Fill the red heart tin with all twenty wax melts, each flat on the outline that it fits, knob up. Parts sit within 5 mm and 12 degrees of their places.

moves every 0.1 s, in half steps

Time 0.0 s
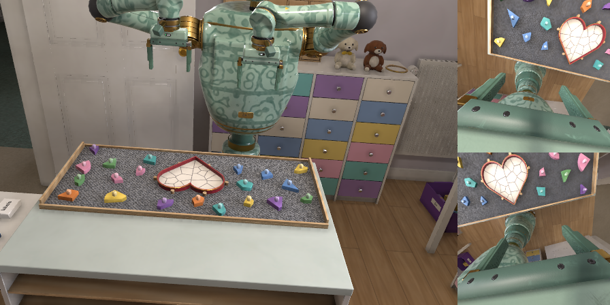C531 R460606555500600500400500505110e400567592 L532614543500600501400500504110e604553546

hold
B500497500
B500490500
R497500501 B500480500
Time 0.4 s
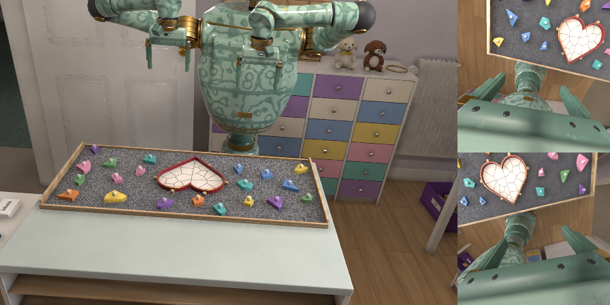C531 R458606555499600500400499505110e399567592 L530614543500600501400500504110e603553546

L495500501 B500470499
B500462499
B500457499
B499454500
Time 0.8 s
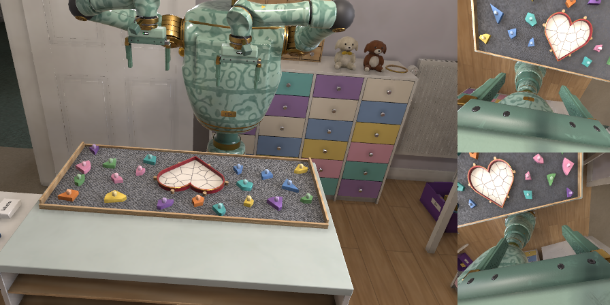C531 R440606556500600500400500506110e384567593 L512614544500600501400500505110e588554546

B499453500
B500455499
B500460499
B500467499
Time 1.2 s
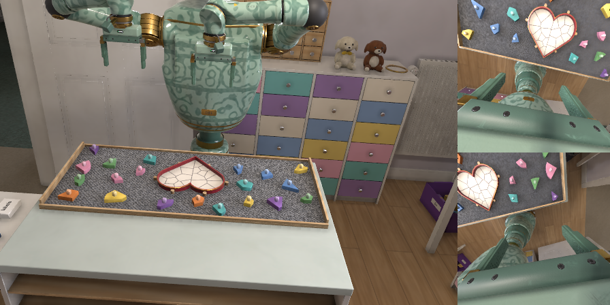C531 R421606557500600500400500506110e365567594 L493614545501600501400501505110e568553547

R506498501 B500475500
B500484500
hold
hold
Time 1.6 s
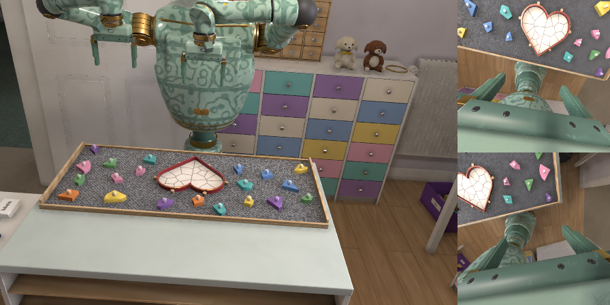C531 R416606557500600500400500506110e357567595 L488614545501600501400501505110e561553548

hold
hold
hold
hold
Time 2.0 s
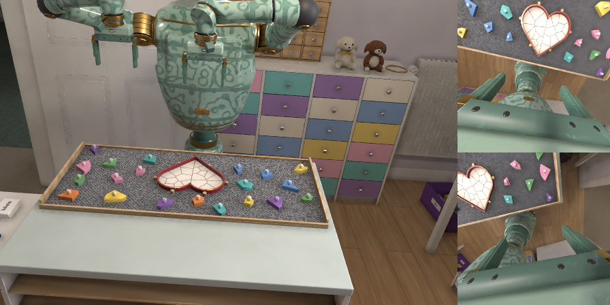C531 R416606557500600500400500506110e357567595 L488614545500600501400500505110e561553548

hold
hold
R502500501
R500510500e499510497 L500510500e498498503
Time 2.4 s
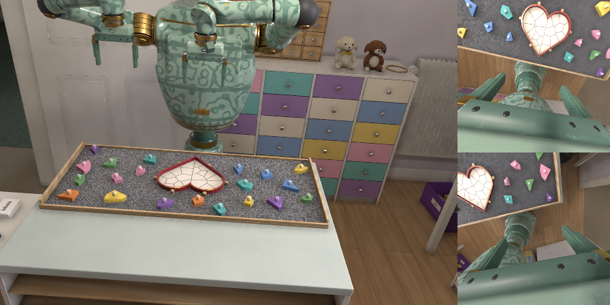C531 R417606557500600500400500506110e357567595 L488614545500600501400500505110e561553548

R500524500e499524497 L500524500e497502505
R498536499e498536496 L500536500e497514505
R499546497e498538496 L500546500e497524501
R501552498e498536499 L498552499502500501500e498530496
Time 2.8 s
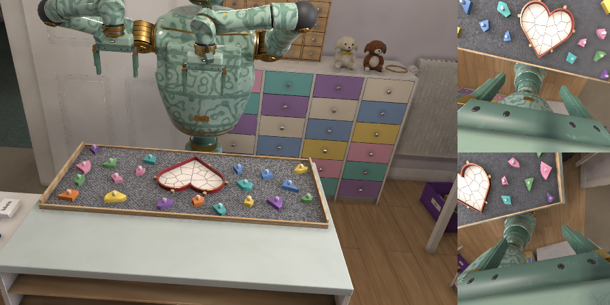C531 R417615557500600501400500506110e357574594 L488623545500600501400500505110e561556548

R500550500500500500500e497534501 L500550500e497532494
R499540502e499530502 L502542501e499530495
R501534503e499526502 L500534500e498526496
R502536501e500524500 L499536502e498528496
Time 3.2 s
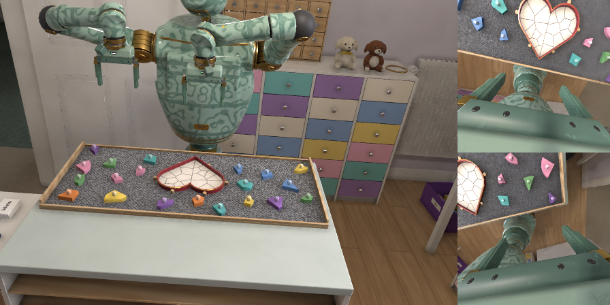C531 R417624557500600501400500506110e356580594 L488632545500600502400500505110e560563547

R500536500e502526501 L499536502e499530495
R500540500e501526503 L500540500e498532492
R499538502e501522503 L500536500e499530495
R501534503e501520505 L501534503e499526495
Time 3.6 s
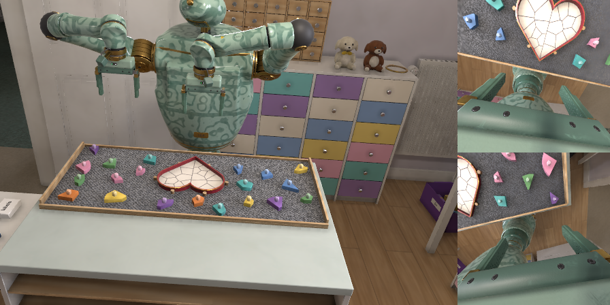C531 R417633557500600501400500506110e356586595 L488640545500600502400500505110e560569546

R501530503e503518506 L501532503e498526496
R499534502e503520506 L501534503e499528495
R500538500502500501500e502524501 L501534503e498526496
R500534496e501530494 L501528503e498522499
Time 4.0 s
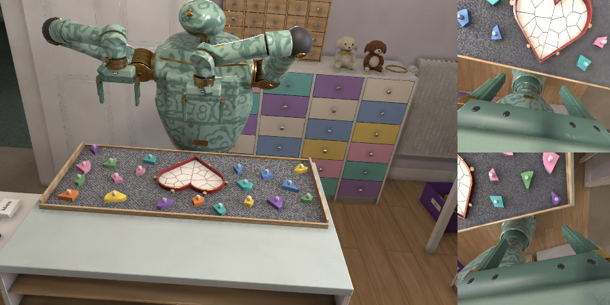C531 R417641557500600501400500506110e357590596 L488648545500600502400500505110e559575545

R500520496e502526492 L501514503498500499500e498514503
Le500502504
hold
hold
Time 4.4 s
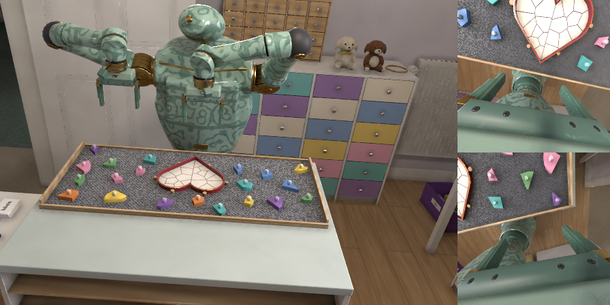C531 R417642556500600501400500506110e357594595 L488648545501600501400500505110e559576545

hold
hold
R493506496501500498460 L505506475500500500460
R483512493499500497460 L512510447500500500460
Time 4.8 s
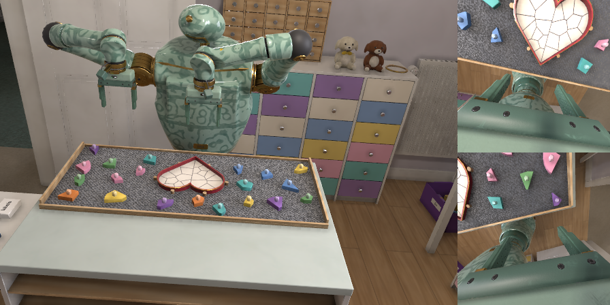C531 R416643556500600501400500506078e357594595 L489649542501600501400501505076e560577545

R473524487498500499460e484544500 L521518415500500500460
R466534483499500502460e480554498 L525526392500500500460
R464542482500500500467e482560499 L529532381500500500467
R463544481500500500500e483562502 L530536379
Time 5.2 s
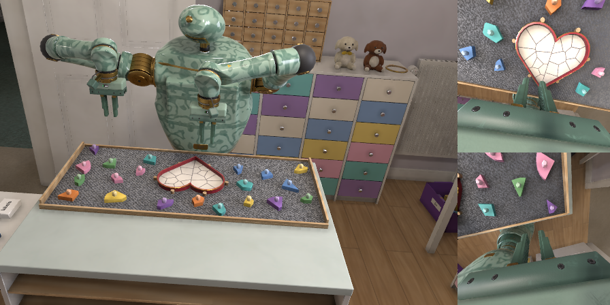C531 R408651552501600501400501506020e353605596 L494655519500600502400500505021e563586539

R463548481e484556507 L528538378
R463550481e489544512 L528542378
R463552481e491536516 L528544378
R463554481e491534516 L528544378
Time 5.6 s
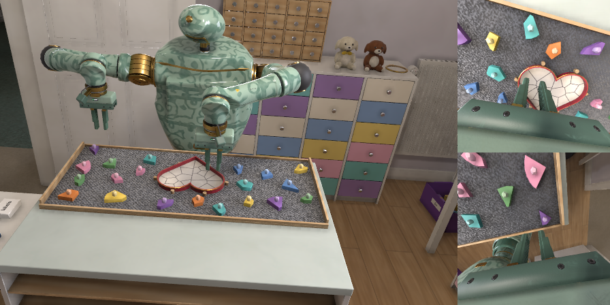C531 R400662548501600501400501506020e350615598 L499664493500600502400500505021e560598532

R462554483 L527544380497500501500
R463554484 L527544384
R471544486 L522536404
R478534490 L516526431
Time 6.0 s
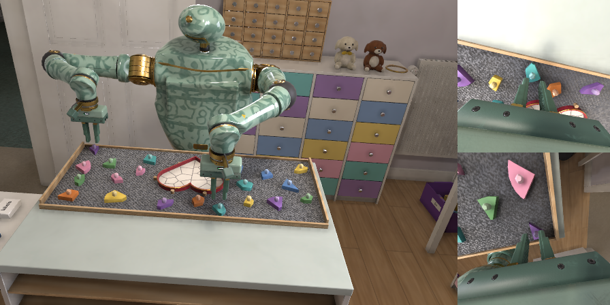C531 R393672545501600501400500506020e349621601 L503673471500600502400500505021e550612527

R489516496 L507514463
hold
R502498501
hold
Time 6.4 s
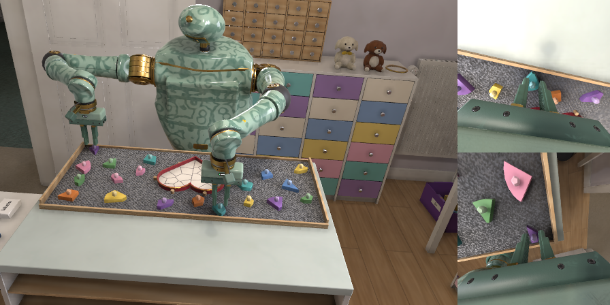C531 R392674544500600501400500506020e349622602 L504674468500600501400500505021e546615527

hold
hold
hold
R501498503
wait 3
R504512509
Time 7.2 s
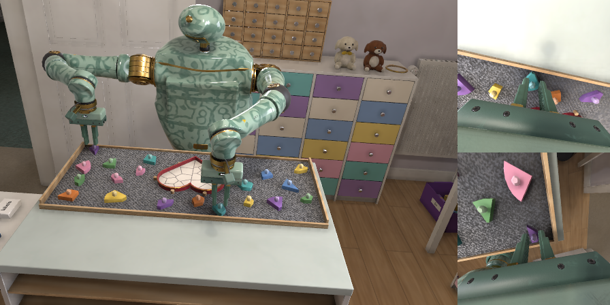C531 R392674545500600501400500506020e349622602 L504674468500600501400500505021e546615527

R504524516
R503526518
R501522514
R500514509
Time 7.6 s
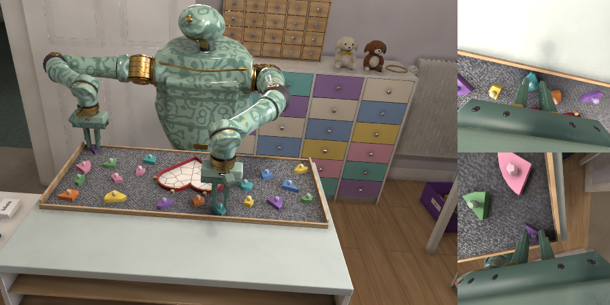C531 R393679548500600501400500506020e349624604 L504674468500600501400500505021e546615527

hold
R502500501
hold
R502498501500500500489
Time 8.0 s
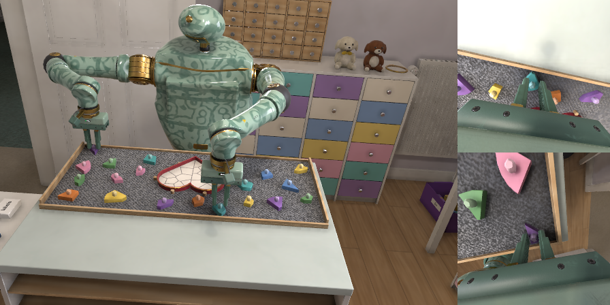C531 R393679548500600501400500506020e349624604 L504674468500600501400500505021e546615527

hold
hold
hold
R499494502500500500496
R499472502
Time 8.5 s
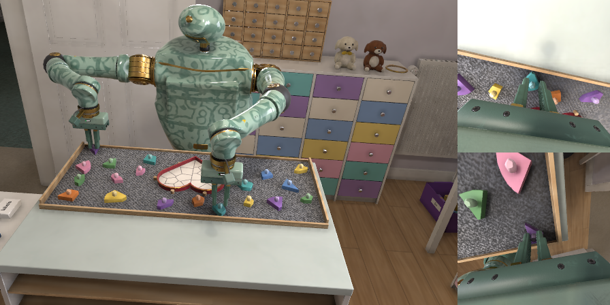C531 R393679548500600501400500506013e349624604 L504674468500600501400500505021e546615527

R503448499500496500500
R523450497500478500500
R547466494499456502500
R576480488499428502500 L502498501
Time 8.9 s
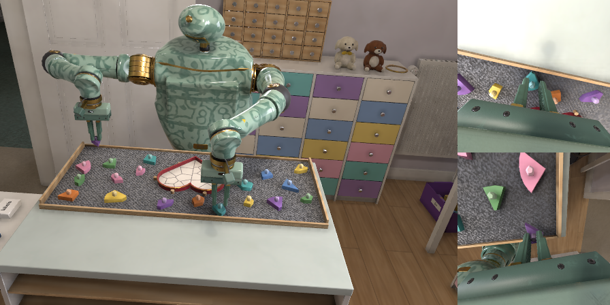C531 R398670547500600501401500489013e349620600 L504674468500600501400500505021e546615527

R598488485500406500500e529442408
R610494484501396498500
R610494484501396498500
R610496484499394497500
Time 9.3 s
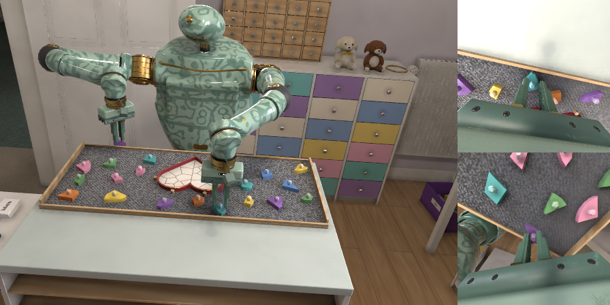C531 R419668543498600501432500426013e357609578 L504674468500600501400500505021e546615527

R610498484499394497500
R612498485499394497500
R613498484499394497500
R611500483499394497500
